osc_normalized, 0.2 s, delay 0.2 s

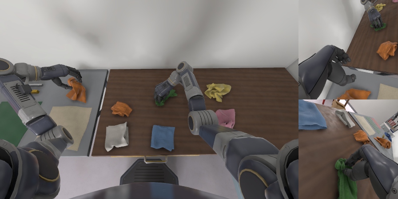R 512 -68 820, -5 12 -99, -43 89 13, 3, tips 15 36 124, 21 54 127, 4 55 126, -13 49 122, -27 49 110. L 495 372 1002, 15 -19 -97, -61 75 -25, 40, tips 15 -19 125, 21 -74 126, 4 -75 125, -12 -75 122, -28 -77 109. Base. Head 0 57. Camera 102 1 1471, 54 0 -84, 0 -100 0

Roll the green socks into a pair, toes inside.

[-0.002, 0.003, 0.020, -0.056, -0.027, 0.004, 1.00, 0.000, 0.000, 0.000, 0.000, 0.000, 0.000, 0.000, 0.000, 0.000, 0.000, 0.000, 0.000, 0.000, 0.000, 0.000, 0.000, 0.000, 0.000, 0.000, 0.000, 0.000, 0.18, 0.000, 0.000, 0.000, 0.000, 0.000, 0.000, 0.000, 0.000, 0.000, 0.000, 0.000, 0.000, 0.000, 0.000, 0.000, 0.000, 0.000, 0.000, 0.000, 0.000]
